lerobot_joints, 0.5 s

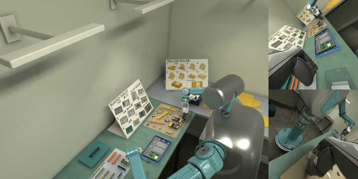R joints 45 68 -54 82 114 -83 -107, 380 -386 3, -1 5 -100, -32 95 5, 13, tips 17 26 107, 17 65 108, 7 44 74. L joints 62 62 -65 110 87 -54 -25, 456 221 71, 1 1 -100, -43 91 0, 0, tips 21 -44 80, 18 -47 124, 6 -43 74. Torso joints 293. Base. Camera 14 922 1145, 46 -70 -55, -84 -54 -2
{"right_j1.pos": 45.3, "right_j2.pos": 68.1, "right_j3.pos": -53.8, "right_j4.pos": 82.3, "right_j5.pos": 114.2, "right_j6.pos": -82.9, "right_j7.pos": -106.6, "right_grip.pos": 14, "right_thumb_x.pos": 17.3, "right_thumb_y.pos": 26.3, "right_thumb_z.pos": 106.7, "right_index_x.pos": 17.3, "right_index_y.pos": 65.3, "right_index_z.pos": 108.3, "right_middle_x.pos": 6.6, "right_middle_y.pos": 44.0, "right_middle_z.pos": 74.0, "left_j1.pos": 61.5, "left_j2.pos": 62.4, "left_j3.pos": -65.2, "left_j4.pos": 110.3, "left_j5.pos": 86.7, "left_j6.pos": -53.8, "left_j7.pos": -25.4, "left_grip.pos": 0, "left_thumb_x.pos": 21.1, "left_thumb_y.pos": -43.9, "left_thumb_z.pos": 80.3, "left_index_x.pos": 17.7, "left_index_y.pos": -47.5, "left_index_z.pos": 124.5, "left_middle_x.pos": 5.9, "left_middle_y.pos": -43.2, "left_middle_z.pos": 74.2, "t1.pos": 292.9, "forward.pos": 0.0, "left.pos": 0.0, "turn_left.pos": 0.0}

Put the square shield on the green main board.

{"right_j1.pos": 45.3, "right_j2.pos": 68.0, "right_j3.pos": -53.8, "right_j4.pos": 82.2, "right_j5.pos": 114.1, "right_j6.pos": -82.9, "right_j7.pos": -106.6, "right_grip.pos": 0, "right_thumb_x.pos": 17.5, "right_thumb_y.pos": 31.4, "right_thumb_z.pos": 104.6, "right_index_x.pos": 18.9, "right_index_y.pos": 58.1, "right_index_z.pos": 104.9, "right_middle_x.pos": 6.6, "right_middle_y.pos": 44.1, "right_middle_z.pos": 68.9, "left_j1.pos": 61.5, "left_j2.pos": 62.4, "left_j3.pos": -65.2, "left_j4.pos": 110.3, "left_j5.pos": 86.7, "left_j6.pos": -53.8, "left_j7.pos": -25.4, "left_grip.pos": 0, "left_thumb_x.pos": 21.4, "left_thumb_y.pos": -44.2, "left_thumb_z.pos": 80.5, "left_index_x.pos": 17.3, "left_index_y.pos": -48.1, "left_index_z.pos": 124.3, "left_middle_x.pos": 5.8, "left_middle_y.pos": -43.2, "left_middle_z.pos": 74.1, "t1.pos": 292.9, "forward.pos": 0.0, "left.pos": 0.0, "turn_left.pos": 0.0}
